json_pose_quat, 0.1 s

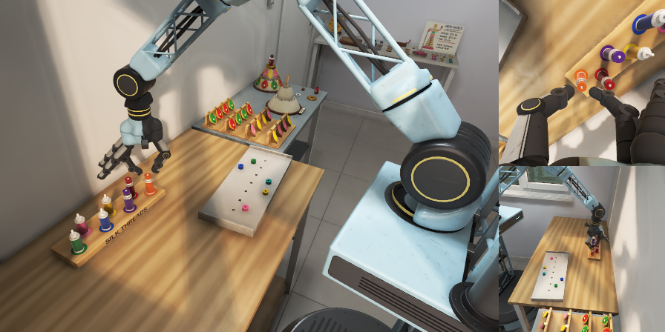R 778 148 119, 1 2 -100, 60 80 2, 26, tips 0 -26 176, 30 123 158, 0 23 178, -30 124 158. Camera 94 637 713, 44 -69 -58, -81 -58 6
{"arm": {"position": [0.778, 0.148, 0.119], "rotation": [0.000, 0.319, 0.948, 0.008], "gripper": 0.026, "thumb": [0.000, -0.026, 0.176], "index": [0.030, 0.123, 0.158], "middle": [0.000, 0.023, 0.178], "ring": [-0.030, 0.124, 0.158]}}

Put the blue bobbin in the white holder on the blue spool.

{"arm": {"position": [0.772, 0.134, 0.125], "index": [0.030, 0.124, 0.157], "ring": [-0.030, 0.124, 0.157]}}
